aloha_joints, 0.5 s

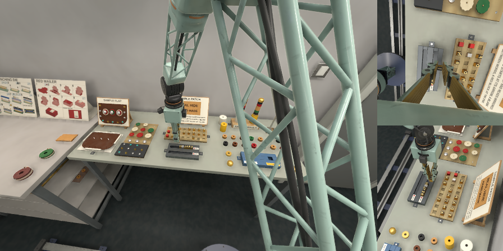R joints -31 31 114 -1 34 -58, 616 352 84, 2 0 -100, 100 0 2, 16. Torso joints 21. Camera 64 219 660, 76 8 -65, 11 -99 0
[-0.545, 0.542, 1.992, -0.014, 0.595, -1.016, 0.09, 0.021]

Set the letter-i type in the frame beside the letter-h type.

[-0.560, 0.538, 2.023, 0.001, 0.584, -1.015, 0.08, 0.021]
